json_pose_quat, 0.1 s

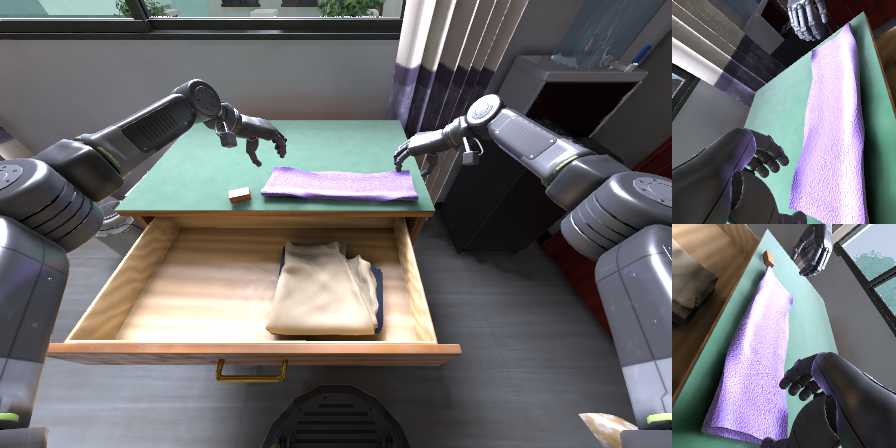R 724 -225 231, 25 1 -97, 30 95 9, 57, tips 15 11 124, 21 83 125, 4 83 125, -12 83 121, -28 86 109. L 736 191 266, 22 2 -98, -54 84 -10, 54, tips 15 -12 124, 21 -82 125, 4 -82 125, -13 -82 121, -27 -84 109. Base. Head 0 39. Camera 170 0 634, 65 0 -76, 0 -100 0
{"right": {"position": [0.724, -0.225, 0.231], "rotation": [0.123, 0.155, 0.980, 0.024], "gripper": 0.057, "thumb": [0.015, 0.011, 0.124], "index": [0.021, 0.083, 0.125], "middle": [0.004, 0.083, 0.125], "ring": [-0.012, 0.083, 0.121], "little": [-0.028, 0.086, 0.109]}, "left": {"position": [0.736, 0.191, 0.266], "rotation": [0.109, -0.284, 0.952, -0.020], "gripper": 0.054, "thumb": [0.015, -0.012, 0.124], "index": [0.021, -0.082, 0.125], "middle": [0.004, -0.082, 0.125], "ring": [-0.013, -0.082, 0.121], "little": [-0.027, -0.084, 0.109]}, "base": [0.000, 0.000, 0.000], "head": [0.000, 0.680]}

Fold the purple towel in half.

{"right": {"position": [0.730, -0.224, 0.209], "rotation": [0.125, 0.149, 0.981, 0.023], "ring": [-0.012, 0.084, 0.122]}, "left": {"index": [0.021, -0.081, 0.125], "middle": [0.004, -0.081, 0.125]}}
